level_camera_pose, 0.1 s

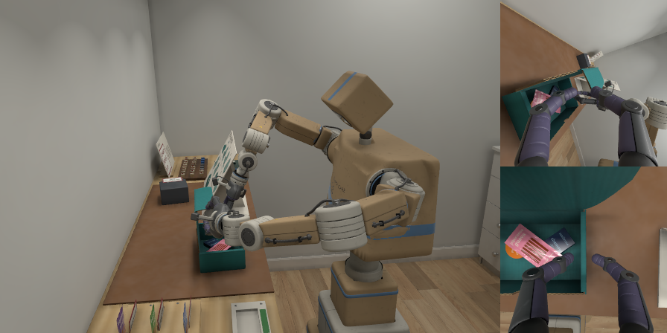R -118 608 1307, -42 91 -5, -10 1 100, 27, tips 0 -23 146, 0 20 146. L -138 488 1085, -41 22 89, 21 -92 32, 21, tips 0 19 145, 0 -18 146. Base. Camera 693, -1 30 95, 100 3 0
R471652577458591495490501600027t500500500i500500500 L465622521459522589521408532021t500500500i500500500 B500500500

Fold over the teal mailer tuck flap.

R470647578460591492505511599030t500499500i500502500 L466619513460530587516409538027t500504500i500498500
